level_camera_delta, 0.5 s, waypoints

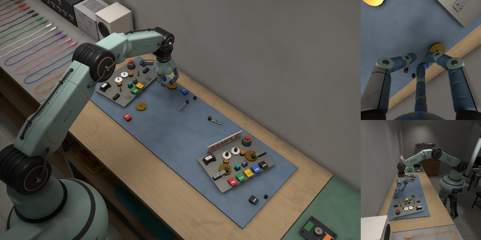R -41 1141 1158, 6 99 11, 52 -12 84, 19, tips 0 -18 147, 16 8 147, -15 9 147. Base. Camera 2085, 1 77 64, 100 -2 0

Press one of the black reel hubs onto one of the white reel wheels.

R620514476507495495500t500499500i500500500m500500500 B500500500
